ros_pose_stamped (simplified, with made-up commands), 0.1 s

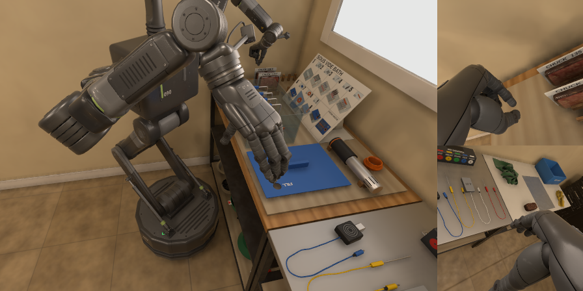R 568 -265 428, 0 0 -100, 100 0 0, 96, tips 15 -12 123, 21 106 124, 4 106 125, -13 107 122, -28 104 102. L 85 622 203, -5 2 -100, 88 -47 -6, 0, tips 14 -36 124, 16 -57 125, 6 -44 74, -10 -40 66, -21 -40 59. Base. Camera 707 -553 719, -45 60 -66, 78 62 4
right_pose: {position: {x: 0.5677, y: -0.2648, z: 0.4284}, orientation: {x: -0.707, y: -0.707, z: 0.002, w: 0.000}}
right_gripper: {position: 0.0960}
right_thumb: {thumb_x: 0.0150, thumb_y: -0.0120, thumb_z: 0.1231}
right_index: {index_x: 0.0211, index_y: 0.1056, index_z: 0.1242}
right_middle: {middle_x: 0.0040, middle_y: 0.1063, middle_z: 0.1253}
right_ring: {ring_x: -0.0125, ring_y: 0.1067, ring_z: 0.1216}
right_little: {little_x: -0.0281, little_y: 0.1044, little_z: 0.1022}
left_pose: {position: {x: 0.0851, y: 0.6216, z: 0.2026}, orientation: {x: -0.857, y: -0.514, z: 0.017, w: 0.022}}
left_gripper: {position: 0.0000}
left_thumb: {thumb_x: 0.0145, thumb_y: -0.0365, thumb_z: 0.1241}
left_index: {index_x: 0.0161, index_y: -0.0569, index_z: 0.1251}
left_middle: {middle_x: 0.0065, middle_y: -0.0436, middle_z: 0.0739}
left_ring: {ring_x: -0.0096, ring_y: -0.0401, ring_z: 0.0657}
left_little: {little_x: -0.0210, little_y: -0.0396, little_z: 0.0591}
base: {forward: 0.0000, left: 0.0000, turn_left: 0.000}

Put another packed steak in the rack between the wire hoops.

right_pose: {position: {x: 0.5678, y: -0.2642, z: 0.4285}, orientation: {x: -0.707, y: -0.707, z: 0.003, w: 0.001}}
left_pose: {position: {x: 0.0917, y: 0.6756, z: 0.1804}, orientation: {x: -0.858, y: -0.513, z: 0.016, w: 0.028}}
left_thumb: {thumb_x: 0.0147, thumb_y: -0.0372, thumb_z: 0.1241}
left_index: {index_x: 0.0154, index_y: -0.0566, index_z: 0.1258}
left_middle: {middle_x: 0.0065, middle_y: -0.0437, middle_z: 0.0740}
left_ring: {ring_x: -0.0096, ring_y: -0.0399, ring_z: 0.0656}
left_little: {little_x: -0.0210, little_y: -0.0386, little_z: 0.0600}
base: {forward: 0.0001, left: -0.0001, turn_left: 0.000}
